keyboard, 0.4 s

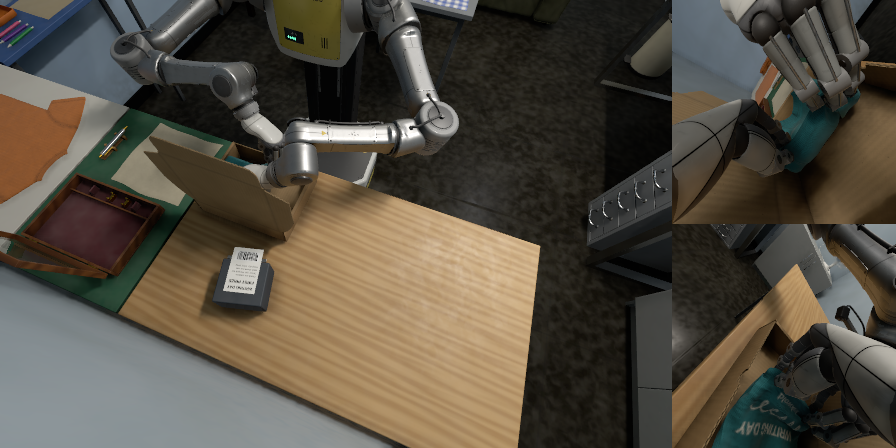R -177 722 529, -15 94 -31, 91 1 -42, 0, tips 18 47 133, 26 63 136, 4 62 137, -12 54 131. L -224 733 423, -31 92 -23, 87 18 -46, 1, tips 18 -46 133, 26 -63 137, 7 -64 137, -11 -55 132. Base. Camera 812, 1 90 43, 100 -1 0

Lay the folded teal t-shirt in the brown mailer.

R> d7 f5 s3 L> d5 f5 s2 e1 j1 x1
